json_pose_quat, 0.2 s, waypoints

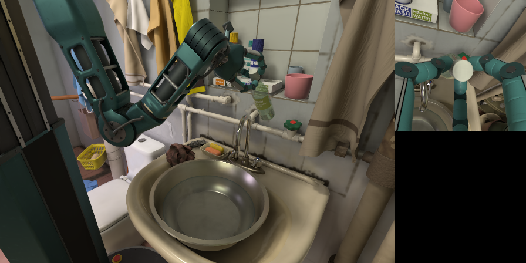R 506 119 479, 79 45 -42, 46 -88 -9, 23, tips 0 -20 152, 17 10 152, -17 10 152. Base. Camera 331 -455 577, 1 91 -42, 100 -2 -1
{"arm": {"position": [0.506, 0.119, 0.479], "rotation": [0.165, -0.824, -0.176, -0.512], "gripper": 0.023, "thumb": [0.000, -0.020, 0.152], "index": [0.017, 0.010, 0.152], "middle": [-0.017, 0.010, 0.152]}, "base": [0.000, 0.000, 0.000]}

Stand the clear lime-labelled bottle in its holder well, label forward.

{"arm": {"position": [0.501, 0.150, 0.524], "rotation": [0.180, -0.802, -0.171, -0.543], "gripper": 0.008, "thumb": [0.000, -0.010, 0.147], "index": [0.007, 0.002, 0.146], "middle": [-0.006, 0.001, 0.146]}}
